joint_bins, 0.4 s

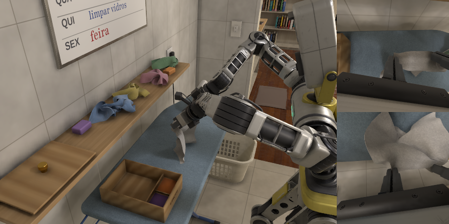R joints 122 32 -121 114 -116 52 -100, 526 -81 1043, 67 17 -72, -25 97 0, 2. L joints 124 26 -123 109 -111 44 -105, 533 41 1044, 64 -25 -72, -37 -93 0, 2. Torso joints 406. Base. Camera 236 941 1653, 30 -81 -50, -94 -33 -2

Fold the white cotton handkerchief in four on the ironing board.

120 130 125 145 105 135 151 13 121 132 126 146 102 134 153 0 128 128 128 128
